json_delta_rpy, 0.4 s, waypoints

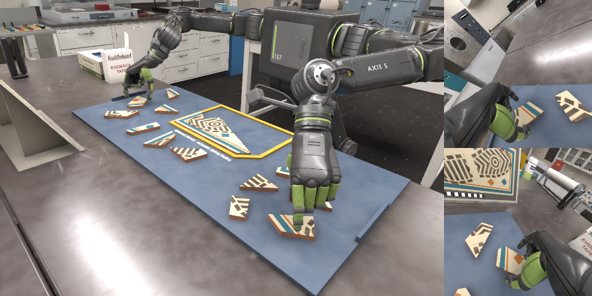R 544 -276 43, 17 15 -98, 71 -70 2, 42, tips 15 8 125, 15 85 125, 6 43 74, -10 40 66, -21 39 60. L 591 441 54, 1 2 -100, -72 -69 -2, 39, tips 15 -10 124, 15 -84 126, 7 -43 74, -10 -40 66, -21 -39 59. Base. Camera 951 663 399, -56 -66 -49, -77 63 2

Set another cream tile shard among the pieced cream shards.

{"right": {"position": {"x": 1.9, "y": 0.1, "z": -16.9}, "rotation": {"roll": 0.0, "pitch": 0.0, "yaw": -0.2}, "grip": 0.44, "thumb": {"thumb_x": 0.1, "thumb_y": -0.3, "thumb_z": 0.0}, "index": {"index_x": 0.0, "index_y": 0.2, "index_z": 0.0}, "middle": {"middle_x": 0.0, "middle_y": 0.0, "middle_z": 0.1}, "ring": {"ring_x": 0.0, "ring_y": 0.1, "ring_z": 0.1}, "little": {"little_x": 0.3, "little_y": 0.0, "little_z": 0.0}}, "left": {"position": {"x": -0.2, "y": 0.3, "z": -0.5}, "thumb": {"thumb_x": 0.1, "thumb_y": 0.3, "thumb_z": 0.0}, "index": {"index_x": 0.0, "index_y": -0.2, "index_z": 0.0}, "middle": {"middle_x": 0.0, "middle_y": 0.0, "middle_z": 0.1}, "little": {"little_x": -0.2, "little_y": 0.0, "little_z": 0.0}}, "base": {"forward": 0.1, "left": 0.0, "turn_left": 0.0}}
